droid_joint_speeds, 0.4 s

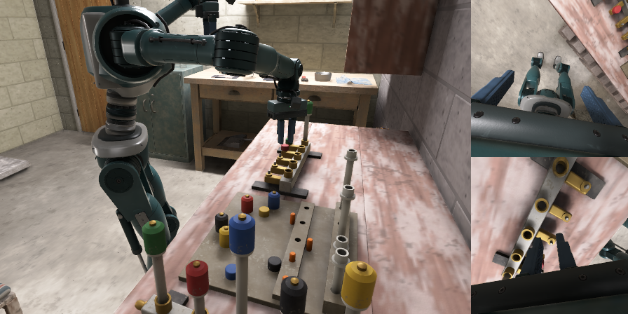R joints 91 51 -104 99 -92 77 -47, 471 -256 119, 0 -2 -100, -100 -10 0, 23. L joints 121 28 -82 115 -55 98 -88, 301 59 389, 0 0 -100, 0 -100 0, 110. Torso joints 482. Base. Camera 96 -1094 458, 23 89 -40, 97 -25 0

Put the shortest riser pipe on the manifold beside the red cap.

[0.08, 0.65, 0.00, 0.27, -0.08, 0.12, -0.25, 0.67, 0.00, 0.00, 0.00, 0.00, 0.00, 0.00, 0.00, 0.00, 0.001, 0.000, 0.000, 0.000]
